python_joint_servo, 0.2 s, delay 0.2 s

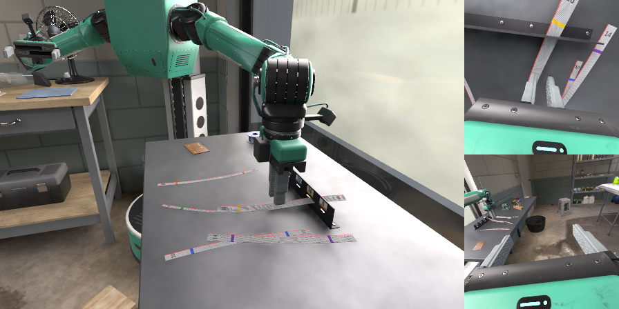R joints 52 56 -61 137 23 -28 -135, 512 -64 1110, 60 79 -10, 80 -60 9, 110. L joints 46 64 -29 53 -116 95 109, 553 762 890, 0 -1 -100, 75 66 -1, 18. Torso joints 636. Camera 983 912 1173, -79 -46 -41, -50 87 -1
right.servo_j([0.914, 0.984, -1.059, 2.394, 0.399, -0.481, -2.362])
right.gripper.move(0.110)
left.servo_j([0.806, 1.115, -0.501, 0.916, -2.029, 1.654, 1.900])
left.gripper.move(0.018)
torso.move(0.636)

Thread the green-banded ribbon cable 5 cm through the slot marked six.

right.servo_j([0.914, 0.984, -1.059, 2.393, 0.399, -0.480, -2.363])
left.servo_j([0.833, 1.096, -0.512, 0.872, -2.048, 1.645, 1.885])
